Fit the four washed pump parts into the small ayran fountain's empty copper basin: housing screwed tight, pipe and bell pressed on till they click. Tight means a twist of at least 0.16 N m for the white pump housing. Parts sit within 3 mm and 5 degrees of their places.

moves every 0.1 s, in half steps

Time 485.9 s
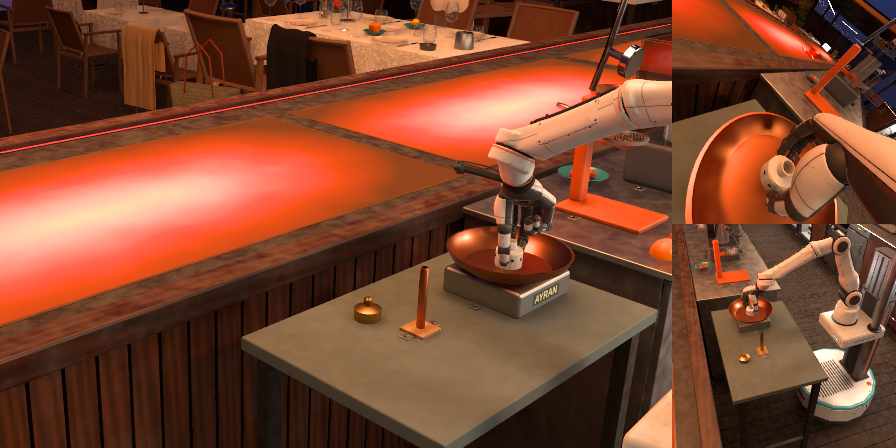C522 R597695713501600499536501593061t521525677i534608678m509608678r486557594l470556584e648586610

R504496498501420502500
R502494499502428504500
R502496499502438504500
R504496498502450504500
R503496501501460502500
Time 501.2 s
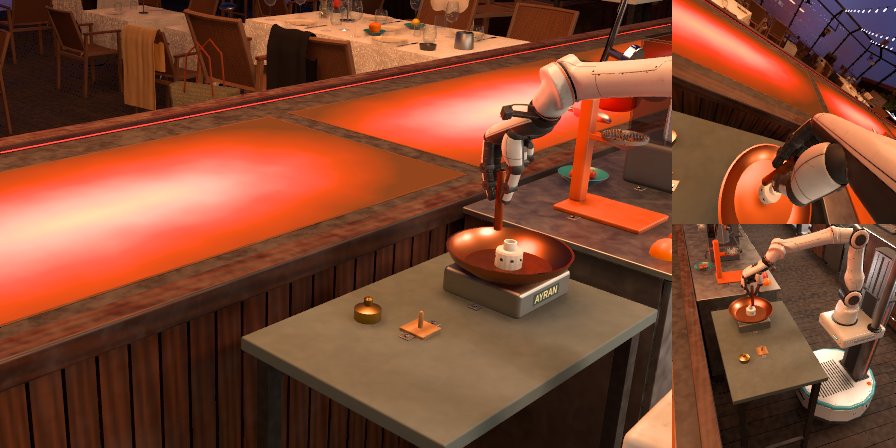C522 R589660706500600499458501591007t521551676i534580678m508579677r486560579l469560573e665580592

R567524562502480499500
R545536540503488501500
R522534518503494501500
R508518503
hold
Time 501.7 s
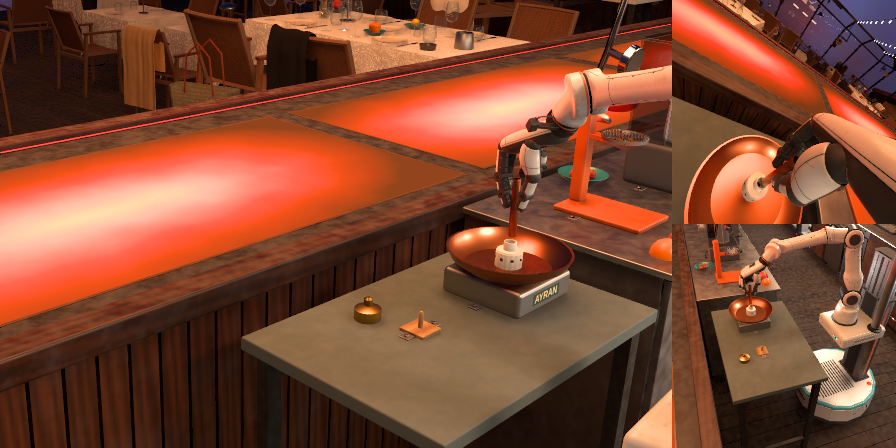C522 R597667714499600500451500587007t521551676i534580678m508579677r486560579l469560573e664580597

R501496497
hold
hold
Rt502506498i499495498m500498499r500501500
R498500496
hold
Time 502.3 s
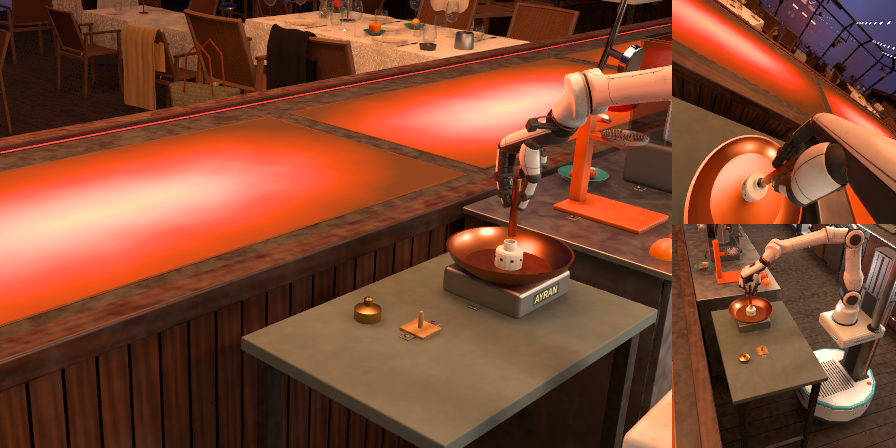C522 R597667713499600500451500587007t521551676i534579678m509579677r486561580l469560573e664580597

hold
hold
R504508498
R504518498501500502500
R501522497
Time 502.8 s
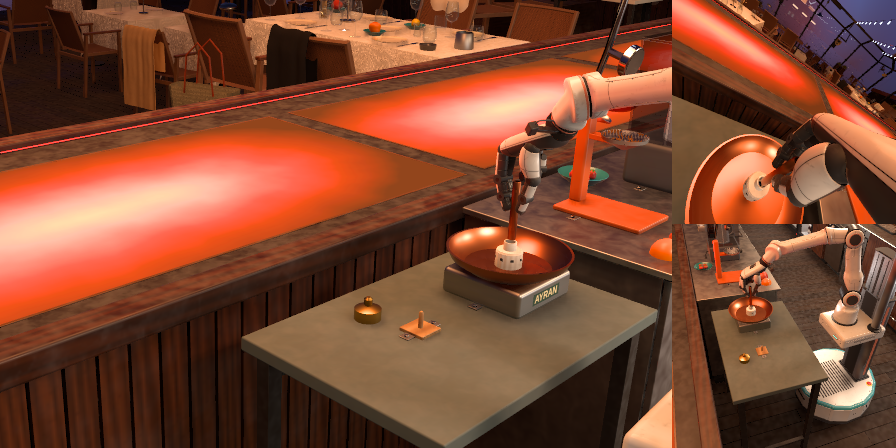C522 R597669713499600500451499587007t521551676i534579678m509579677r486561580l469560573e664580597

R501520497
R502522499
R502524499
R502516499
hold
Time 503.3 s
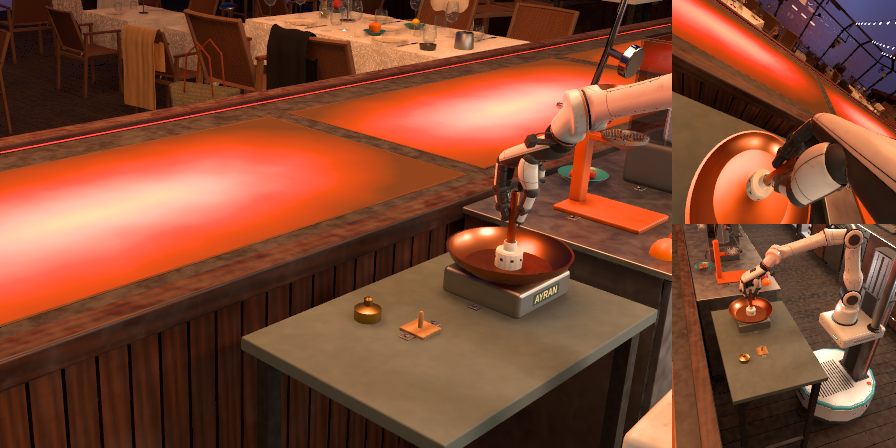C522 R597674713499600501451499587007t521551676i534579678m509579677r486561580l469560573e664581598

hold
R502510499t503512497i498493498m500496499r500500501l501499501
R502516499t503518494i498490496m500493497
R501522497t503519494l501499500
R501526497t503518494r499501499l500500499
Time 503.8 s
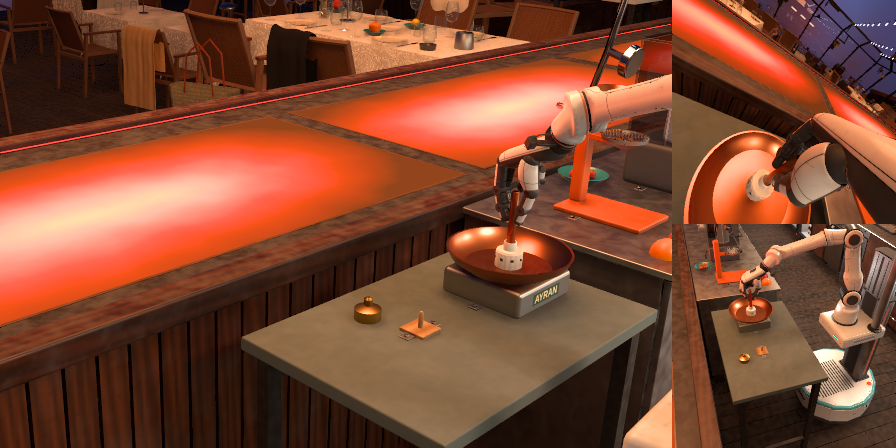C522 R597675713498600501451498587005t521552676i534578677m509578677r486561581l469559573e664581598

hold
Rt502518494i498492497m499493497
R503522496
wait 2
R501512497
R501504497
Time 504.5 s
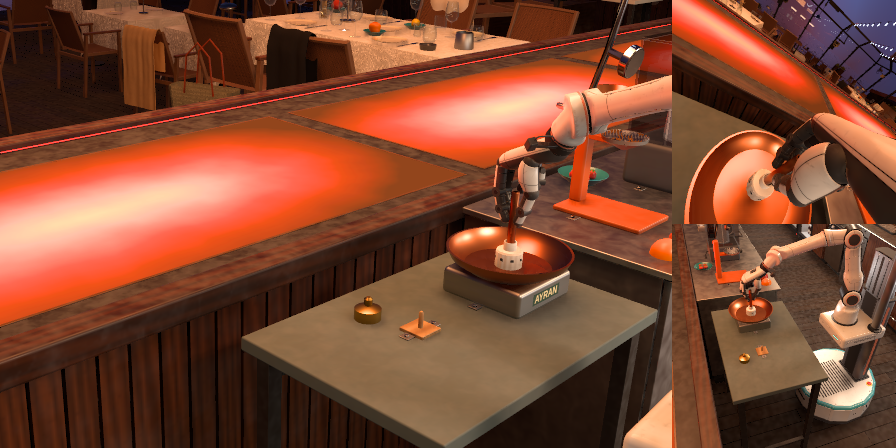C522 R597675713498600501451498587004t521553676i534578677m508578676r485561580l468559572e664581598

R502498499
R502492499
R502492499
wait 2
R502496499t501509497i499496498m500496498
R502498499t500501500i500499500m500499500
Rt500499500i500501500m500501500
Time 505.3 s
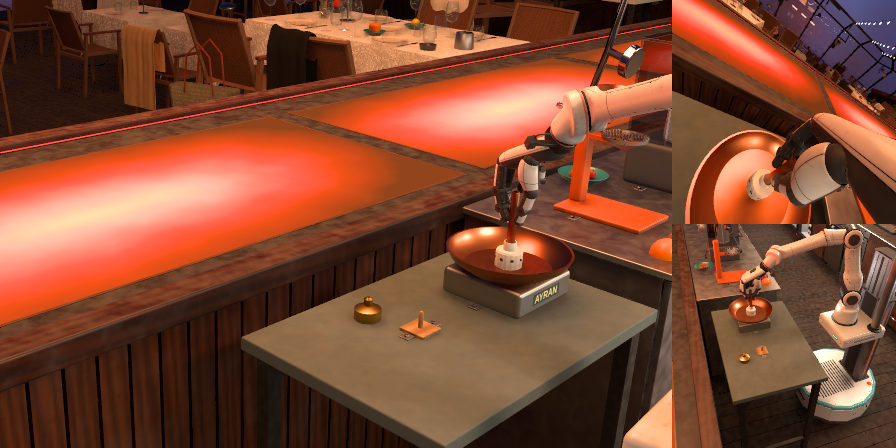C522 R597675713499600501451499587007t522551676i535580678m508579677r485561580l468559572e664581598

R502494499t500499500i500501500m500502500
R501472497t500499500i500502500m500502500
R501446497t500498500i500503500m500503500
R501430497t500491500i499510500m500510500r500497504l501498503
R501428497t500486500i499515500m500515500r500498504l501498504
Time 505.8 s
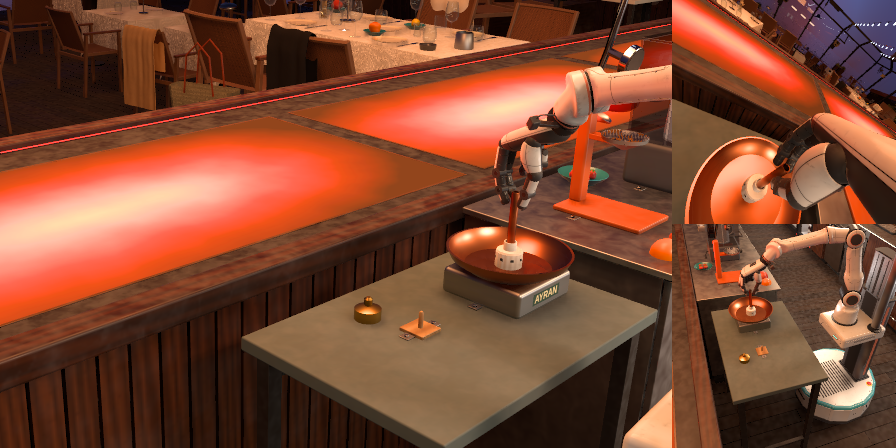C522 R597663713499600501451498587022t521544676i534588678m508587677r485559582l469558574e665580596

R493430495t500482500i499517500m501518500r500498509l501498508
R478440487t500482500i500517500m501518500r500499508l501499505
R446468474t500486500i500514500m501515500r500500505
R417500461r500500503l500500502
R406524456r500500503l500500502
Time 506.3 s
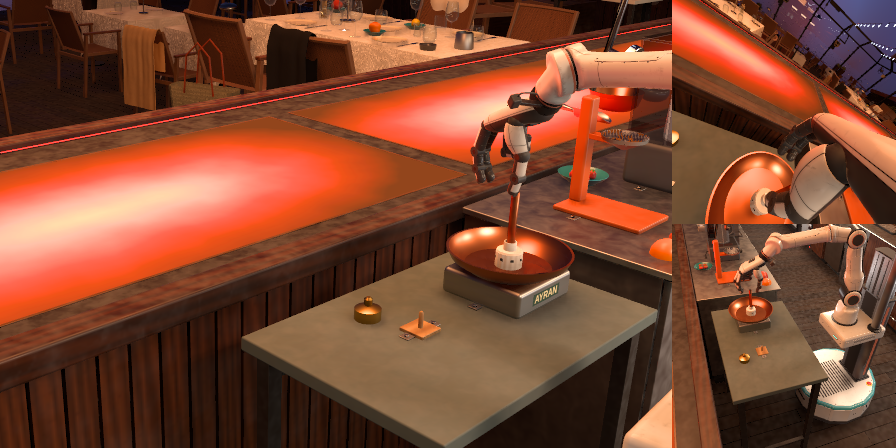C522 R584655707499600501451499587067t521522676i534610678m509611677r485558591l469556581e664580595

R406530456500502500500l501500502
R408536455r500499502l501500502
R410536456
R413540457498500501500l501499502
R413544457
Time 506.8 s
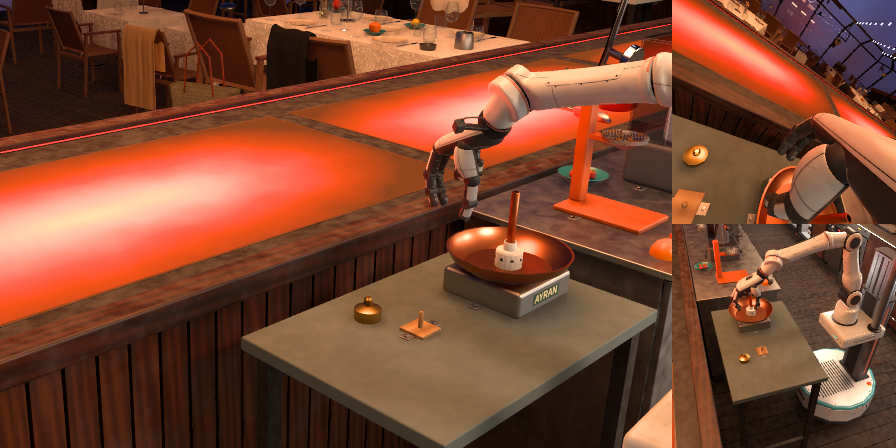C522 R559665695500600500452500588068t521522676i534611678m509611677r486557594l470556585e655582599

R415546460
R415546460
R417550459
R419554460
R423558463501502502500
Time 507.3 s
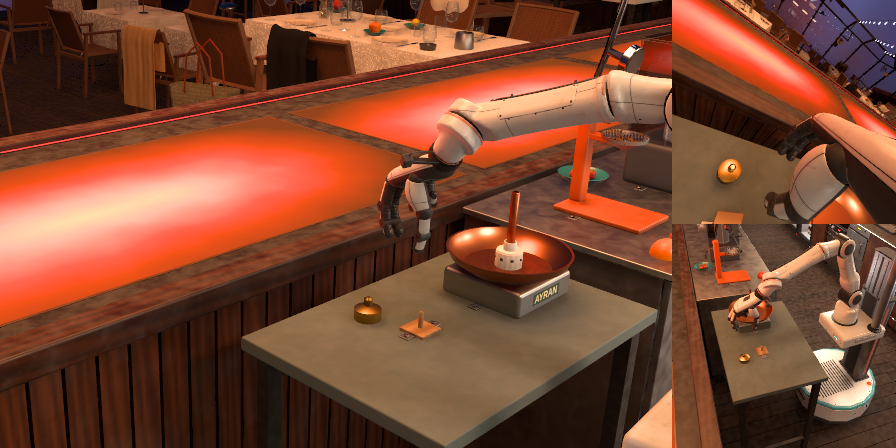C522 R536679685500600500452500588068t521522676i534611678m509611677r486557594l470555585e641587603

R426562464
R434570466
R443574473
R464566482499500503500
R484550490
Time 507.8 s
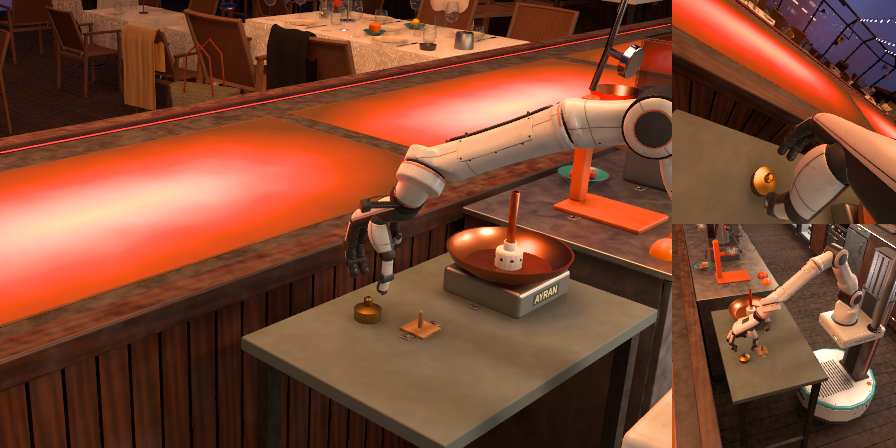C522 R520698677501600500453500588068t521522676i534611678m509611677r486557594l470555585e627594607

R496526497
hold
hold
hold
R503498501500500500500
hold
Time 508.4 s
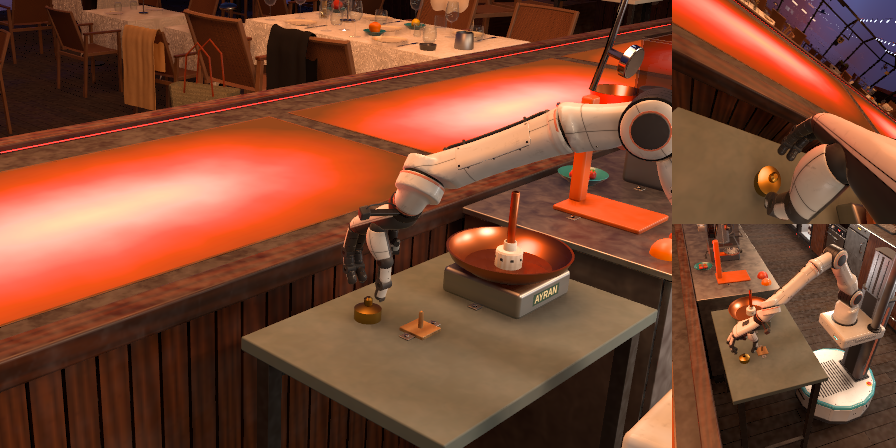C522 R520700677500600500453500588068t521522676i534611678m509611677r486557594l470555585e625595607

R504508500t500501500
R504526500t500506500i500498500m500498500r500500498l500500499
R504542500t500502500r500500499l500500499
R504548500t500504500
R504546500t501510499i499495500m500495500r500501497l501501497
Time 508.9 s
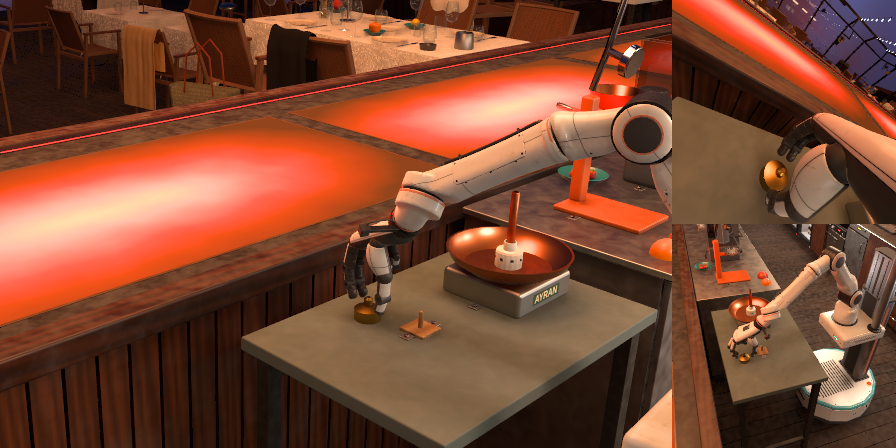C522 R521709677500600500453500588062t522526676i534609678m509609677r486557593l470555584e623597608

R503538501t500501500i500499500m500500501r500500501l500500501
R503526501t500496500i500501500m500500501
hold
hold
Rl501500500
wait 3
R503498501
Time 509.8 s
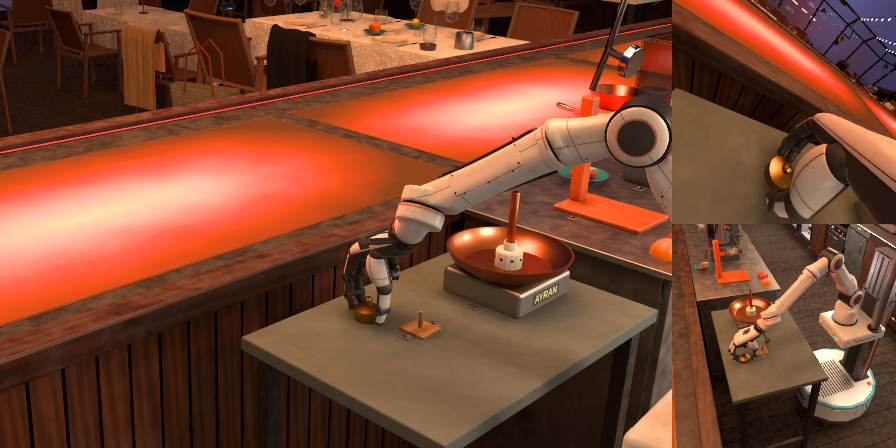C522 R521714677500600500453500588063t522525676i533608678m509608678r486557594l470555585e621599609

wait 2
R503498501
hold
Rt500502501i500498501m500497500
Rt500504501i500496501m500494500
Rt500505500i500495500
Rt500505500i500493500m500494500
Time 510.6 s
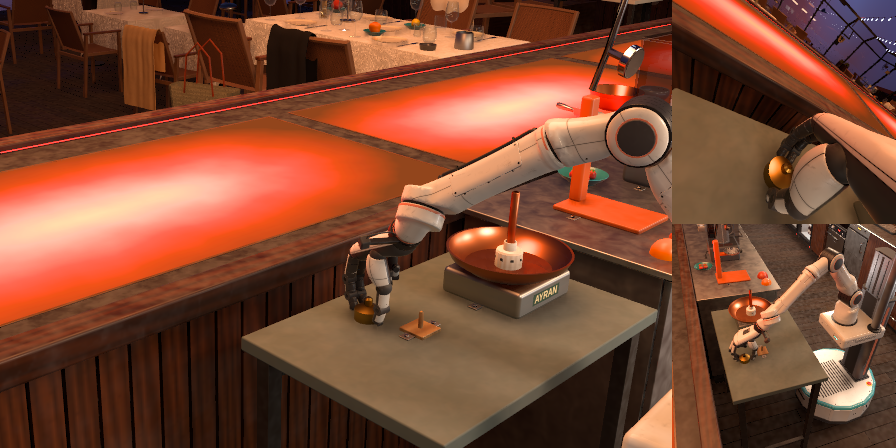C522 R521714678500600500453500588053t522529677i533604678m509603678r486557594l470555585e621599609

Rt500505500i500494500m500500499
Rt500499500i500494500
Rt500504499i500497499m500496499r500500499
Rt501514497i499493498m500491499r500501496l500501497
Rt502525494i499490497m499488497r500500496l501500496
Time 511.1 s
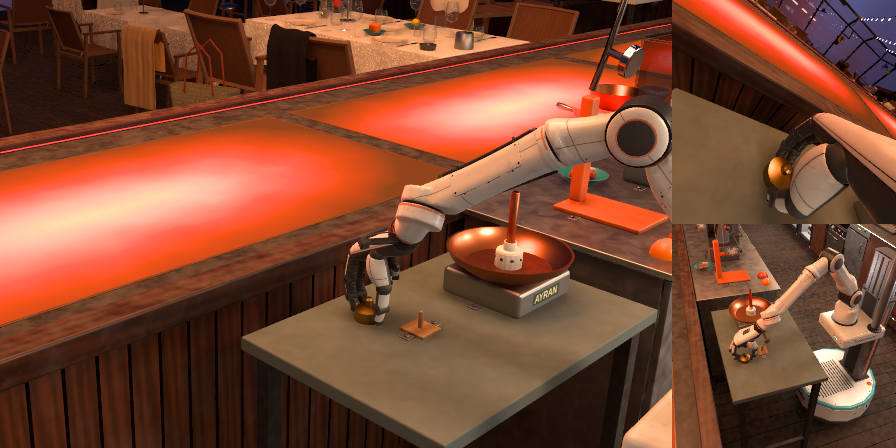C522 R521714678500600500453500588048t522531676i534599678m509600678r486557591l470556583e621599609

Rt502526494i499488497m499488497r500500496l501501496
R503492501t501526494r500500496l501501496
R504470500i498488497m500488496r500500496
R508444503r500501496l500501497
R522420509t502525494r500501496l500501497
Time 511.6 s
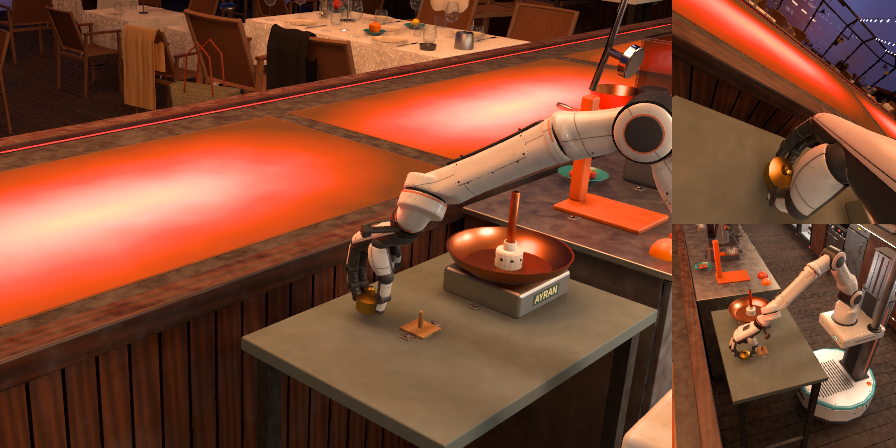C522 R522706678500600500453500588047t521531676i533599678m509600678r486558585l470557577e624597608

R538410517
R552410523r500501496l500501497
R560418526
R566426529499498498500
R573428533r499502498l500501498
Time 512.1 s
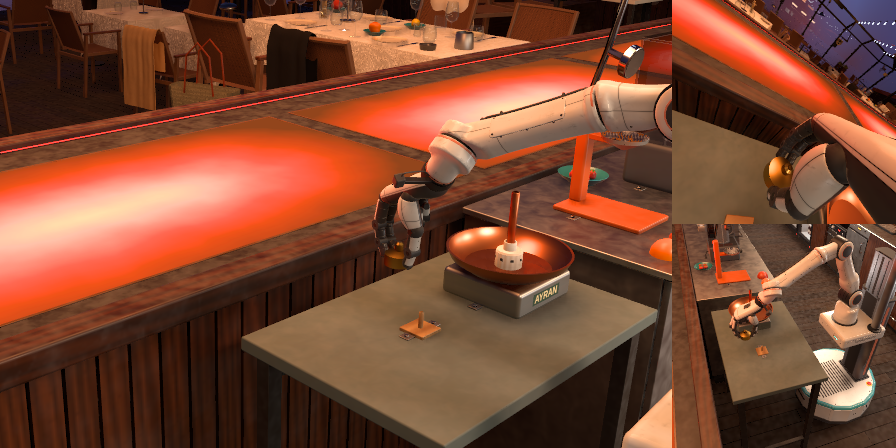C522 R536685685500600500452499588047t521531676i533599678m509600678r486559581l469559573e638588605

R575434533
R578436534
R581440535
R582442537
R582444537
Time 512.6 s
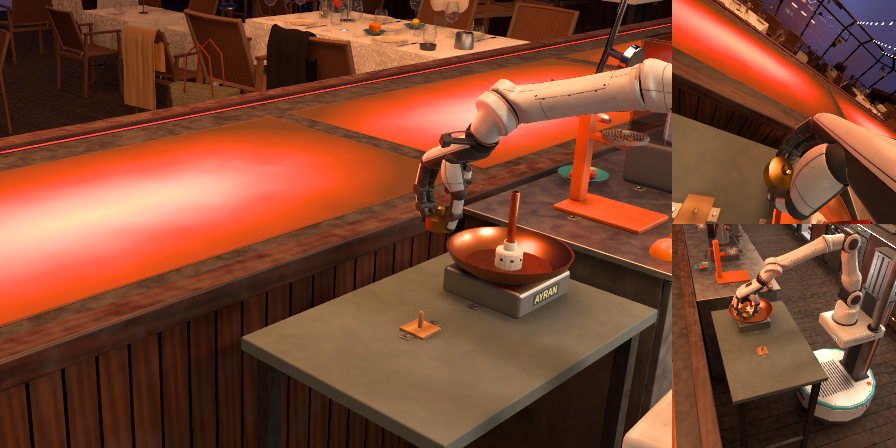C522 R557668695500600500452500588047t521531676i533599678m509600678r486560580l469560572e652583600

R583448536499498498500
R583450536
R586452537
R587454539
R587458539
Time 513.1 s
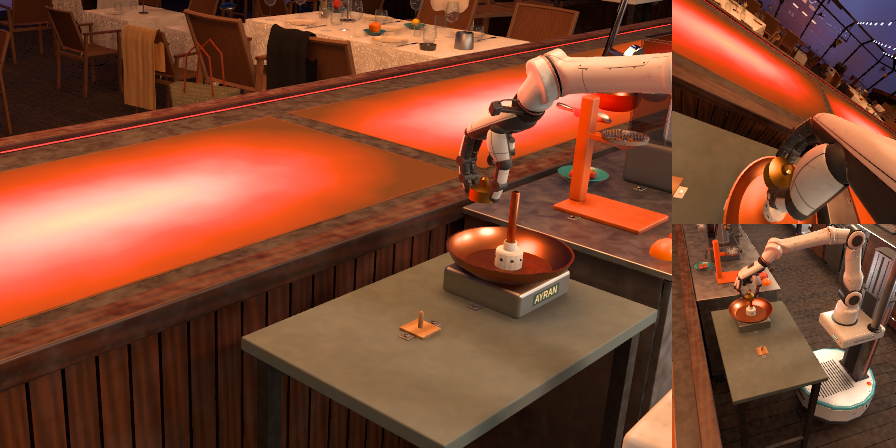C522 R580656705500600500451500587047t521531676i533599678m509600678r486560580l469560572e661580596

R587464539
R584472538500500500500
R566490529
R546504519
R522508509501500497500
